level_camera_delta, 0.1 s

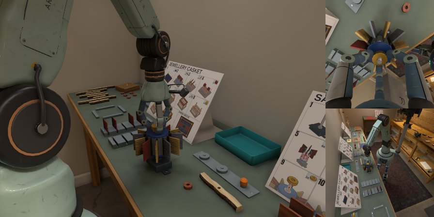R -29 307 681, 0 100 1, -73 0 -69, 35, tips 0 -26 147, 22 13 147, -23 11 147. Base. Camera 455, -1 34 94, 100 3 0

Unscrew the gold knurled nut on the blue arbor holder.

R499500500500500500514t500493500i506503500m495505500 B500500500
